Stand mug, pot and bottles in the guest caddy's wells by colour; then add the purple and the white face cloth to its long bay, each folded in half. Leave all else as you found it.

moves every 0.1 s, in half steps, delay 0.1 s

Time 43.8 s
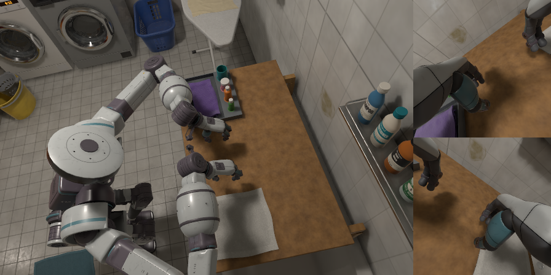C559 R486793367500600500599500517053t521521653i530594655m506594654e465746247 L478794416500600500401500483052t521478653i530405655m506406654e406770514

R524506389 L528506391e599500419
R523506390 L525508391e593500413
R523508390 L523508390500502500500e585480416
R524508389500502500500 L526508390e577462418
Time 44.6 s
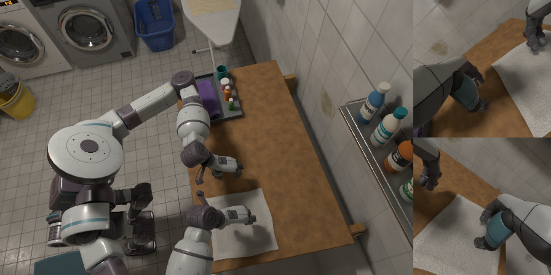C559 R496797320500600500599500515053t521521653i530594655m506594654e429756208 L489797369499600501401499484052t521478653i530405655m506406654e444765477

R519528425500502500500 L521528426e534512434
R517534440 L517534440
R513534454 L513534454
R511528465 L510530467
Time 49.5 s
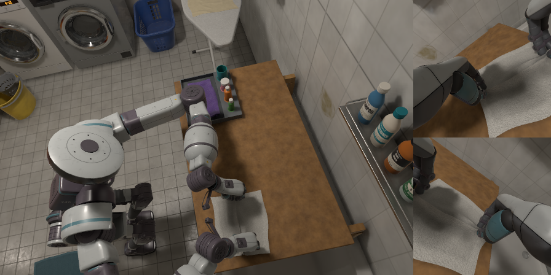C559 R502804300500600500599500515000t522547652i530567655m506566653e413761199 L494803349500600500401500485000t523450651i530430653m506431653e454767459

R500484500 L498484499e500476500
Rt501521492i499483493 Li499513495
R502500501t501522492m500494497
hold
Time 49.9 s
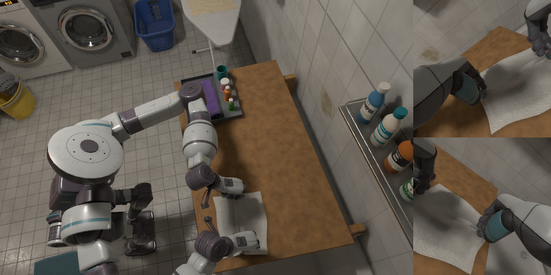C559 R502800300500600500599500515000t523547653i531566655m506565654e413760199 L494800349500600500401500485000t523450651i529429654m506431653e454762459

hold
hold
R500478500 L501476498e498464499
R500450500 L503450499e497432498
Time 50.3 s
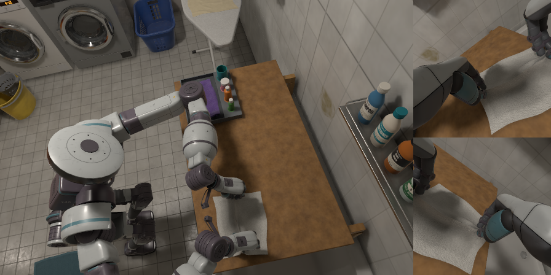C559 R502800300500600500599500515000t522547653i530567655m506565654e414760200 L494799349499600500401499485000t523450651i529429654m506431653e454762459

R498420499 L500420500e495424497
R498404503 L498406503e489416503
R498398520 L498398520e476402516
R494406541 L496406542e469422533
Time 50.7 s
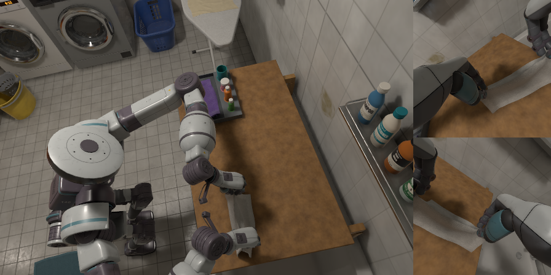C559 R502782301500600500599500515000t522547653i530567655m506565654e416756201 L494782349500600500401500485000t523450651i529429654m506431653e452746459

R489432573e565464539 L492434572e462464561
R486464599498498499500e574464551 L487464597500500500500e454494582
R488486611e579466559 L486486610501498498500e446508596
R485496612e581472564 L483496611e439514599
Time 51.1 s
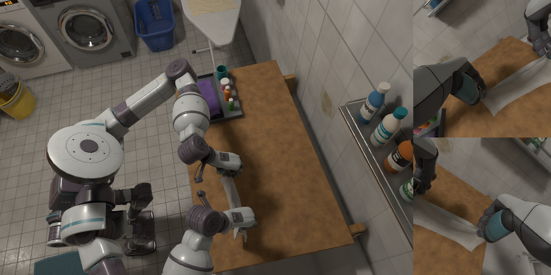C559 R500770317501600500599499516000t522547653i530567655m506565654e428749209 L492769366500600500401500485000t523450651i529429654m506431653e444736471

R485500612501500498500e579472570 L483500611501500498500e433520597
R485500612e578472576 L483500611e426516593
R484500614501498498500e577474583 L483502611500498500500
R484500614e574474588 L485500612500498500500
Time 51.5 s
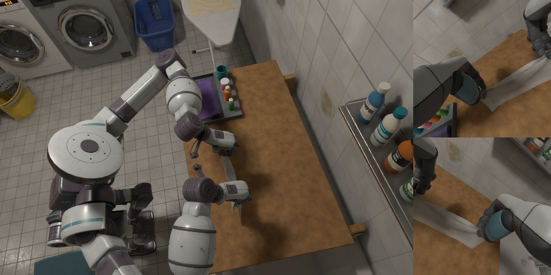C559 R496770341502600500599498516000t522547653i530567655m506565654e445743223 L488770389502600500401502485000t523450651i529429654m506431653e430740492

R485500612501500498500e569472595 L485500612
R483500611499500497500e565472599 L483502611501500498500
R483500611500498496500e559476600 L483502611
R483500611e553476603 L483500611501498498500
